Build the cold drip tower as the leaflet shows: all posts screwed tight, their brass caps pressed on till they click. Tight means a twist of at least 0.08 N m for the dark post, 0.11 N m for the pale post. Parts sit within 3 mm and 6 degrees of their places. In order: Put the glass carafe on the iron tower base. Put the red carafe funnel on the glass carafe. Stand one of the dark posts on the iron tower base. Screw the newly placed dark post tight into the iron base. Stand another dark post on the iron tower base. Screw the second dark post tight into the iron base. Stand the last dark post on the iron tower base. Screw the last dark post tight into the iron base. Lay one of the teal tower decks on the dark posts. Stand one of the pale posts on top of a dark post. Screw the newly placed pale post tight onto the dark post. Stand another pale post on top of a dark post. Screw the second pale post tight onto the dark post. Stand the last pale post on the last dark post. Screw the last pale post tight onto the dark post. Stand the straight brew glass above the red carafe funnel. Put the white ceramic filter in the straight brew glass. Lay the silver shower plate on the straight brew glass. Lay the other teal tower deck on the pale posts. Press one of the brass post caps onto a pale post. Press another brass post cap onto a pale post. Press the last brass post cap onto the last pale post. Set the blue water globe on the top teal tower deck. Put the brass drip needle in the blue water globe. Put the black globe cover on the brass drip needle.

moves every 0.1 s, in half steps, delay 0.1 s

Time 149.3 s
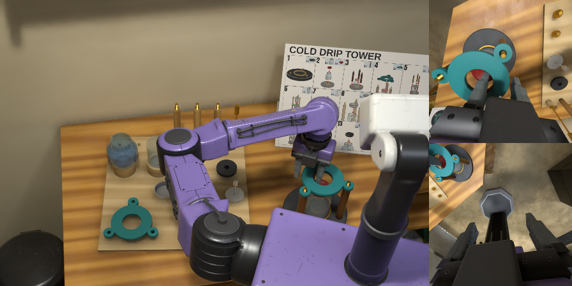C548 R610745446500600500596500472094e675690393 L564809503500600500406500535044e485754473

L499472502500494500500
L493446505497464500500
L487430510494430501500e492452507
L473428525492396501500e486446505
L456440540490376500500e476450499
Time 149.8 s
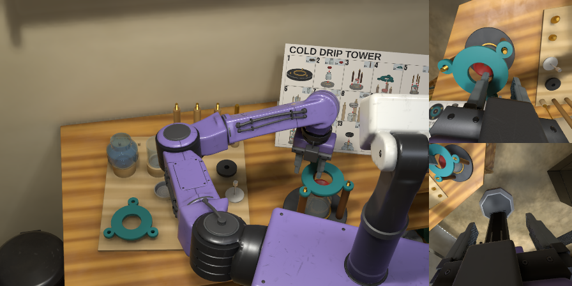C548 R610745446500600500596500472094e675690393 L563803504500600499403500522044e485750473

L439460559488364499500e469462494
L427480575488360496500
L416492584489360494500
L411500591491360493500e455482483
L410500592495360491500e456490481
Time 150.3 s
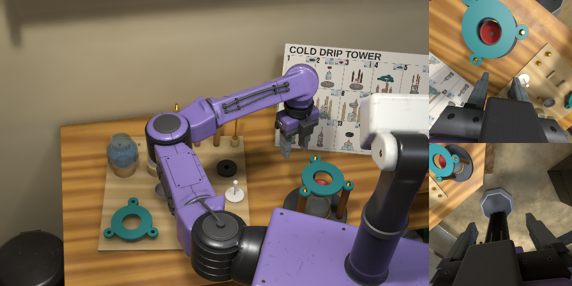C548 R610745446500600500596500472094e675690393 L553795514505600494419500441044e479742472

Re498502499 L411500595495360491497e461494482
L411500595497360490500e464492482
L409502597500360490500e468494483
L408500598503358490500e471492485
L407500600503358490500e480490490
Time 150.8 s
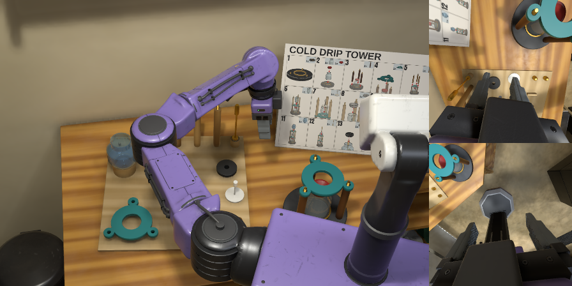C548 R610746446500600500596500472094e675690393 L536796532515599499497500400041e472740469

L405502599506358489500e487492495
L405502599507360491500e496490499
L405500596511364493500e503492502
L409500591509370495500e514492508
L424500575510392497500e518494509
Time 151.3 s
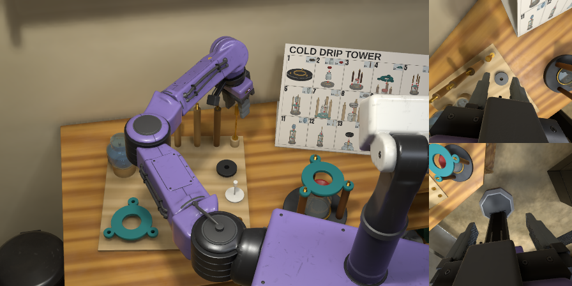C548 R610745446500600500596500472094e675690393 L518796550514598516578499437041e470739468

L444500555507420498500
L467500533506452499500
hold
hold
hold
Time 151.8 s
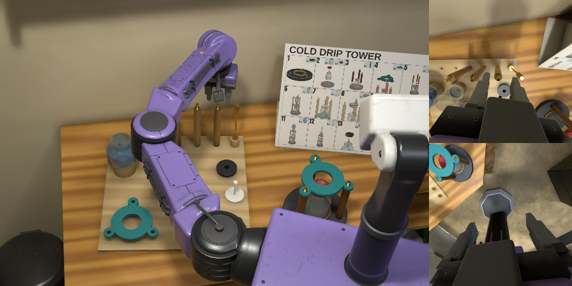C548 R610745446500600500596500472094e675690393 L508796561505597525599499483041e473738469

hold
hold
L500510500
L500522500499500502500
L498546499
L500566500
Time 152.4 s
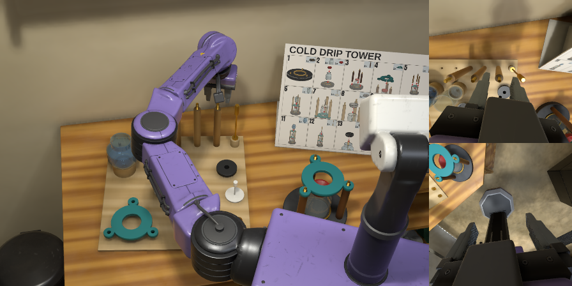C548 R610745446500600500596500472094e675690393 L507798561504597525599500486041e473738469

L500582500
L499588502
L497576500e510534503
L500556500
L500534500
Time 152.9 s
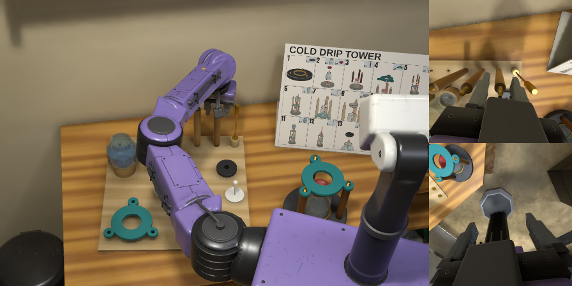C548 R610745446500600500596500472094e675690393 L507811561503597525599500486041e475743470

hold
hold
hold
hold
L498500499502500501472
hold
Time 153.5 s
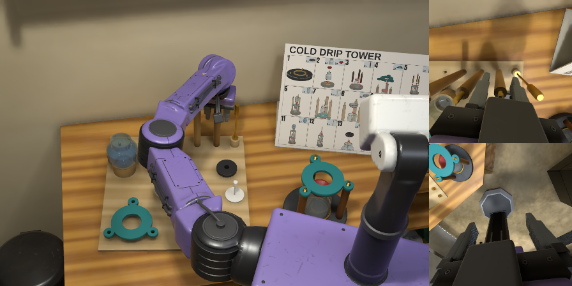C548 R610745446500600500596500472094e675690393 L507815561503597525599500486041e476745470

hold
L501498498
hold
hold
L500500500500500500490
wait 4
L500486500
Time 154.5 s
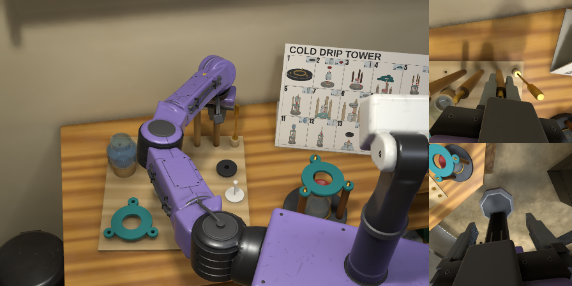C548 R610745446500600500596500472094e675690393 L507815561503597526599501486019e475745470

L501472498
L504442498500494500500
L510416490500488500500
L528394477500482500500e482456494
L548388459500476500500e482456494
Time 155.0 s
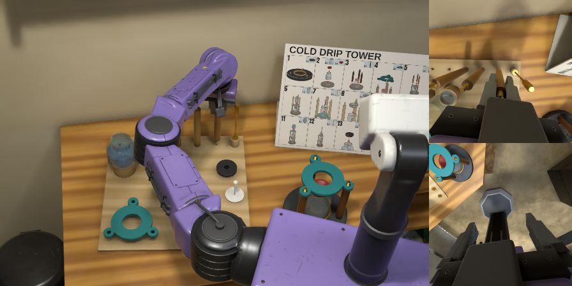C548 R610745446500600500596500472094e675690393 L508807561502597526599501489019e474742470

L571400441500474500500
L589416428500474500500
L601434416498476499500
L607444411497476500500
L610450408497476500500e518468506
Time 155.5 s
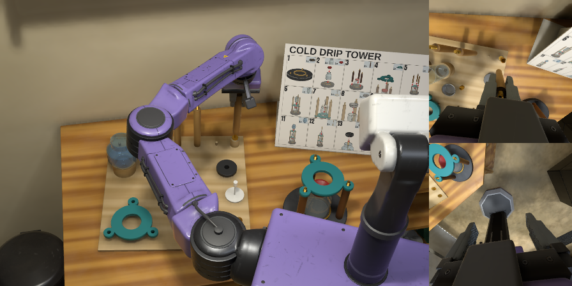C548 R610745446500600500596500472094e675690393 L522790549499596527600500505019e471734468

L610452408499476502500
L613452408500476500500
L613452408500476500500
L613452408500476500500e553454513
L613452408500476500500e563452514
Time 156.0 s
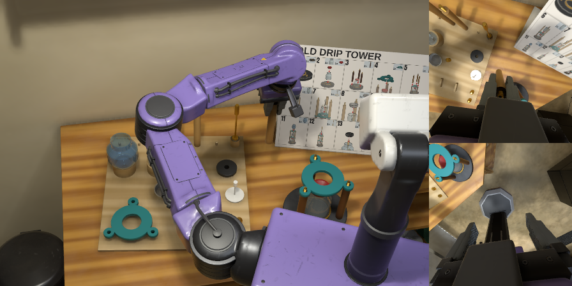C548 R610745446500600500596500472094e675690393 L541782534495596526598500519019e476726470

L613452408500476500500e571450513
L611452407500476500500e577446509
L610452408498476499500e582444506
L610452408498478499500e588444501
L610452408498478499500e595442495
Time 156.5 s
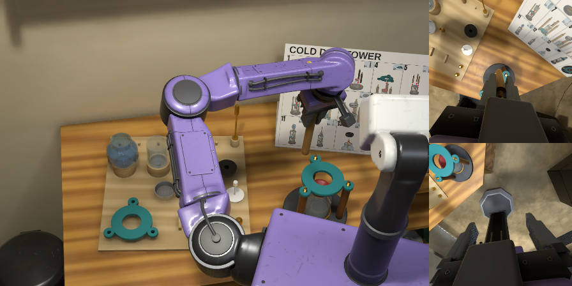C548 R610745446500600500596500472094e675690393 L564772515490596525593500536019e489717472

L609454410500478500500e600444489
L603462413500478500500e598450485
L593476423500478500500e592460483
L568496442500482500500e568478487
L541514464500486500500
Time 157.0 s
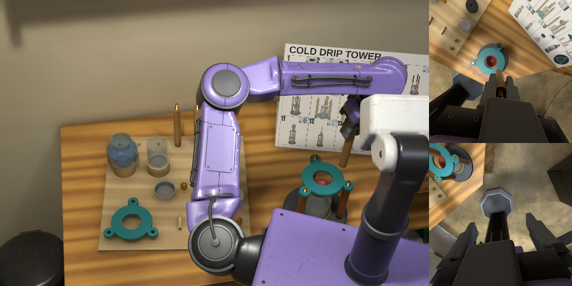C548 R610745446500600500596500472094e675690393 L583765499487596523587501549019e507707470

L518518484
hold
hold
hold
hold
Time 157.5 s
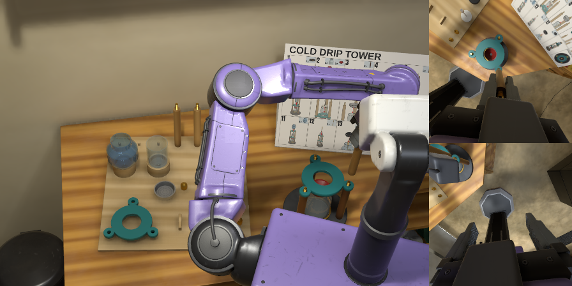C548 R610745446500600500596500472094e675690393 L587767496486596522585501553019e512706470

L501508498
L501518498500500497500
L500534500
L500546500
L500546500e501524511
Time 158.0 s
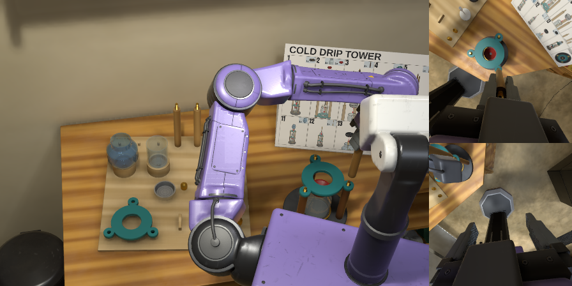C548 R610745446500600500596500472094e675690393 L587770496487597522585500553019e512707470

L500542500e500522510
L500532500e501520508
L500526500
L498518499
hold
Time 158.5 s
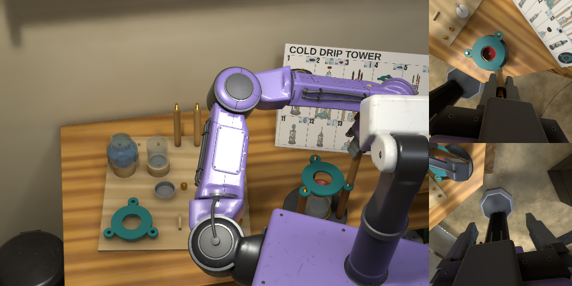C548 R610745446500600500596500472094e675690393 L587775496487597522585500553019e512710472

hold
hold
L500512503
L499504502
L499490502
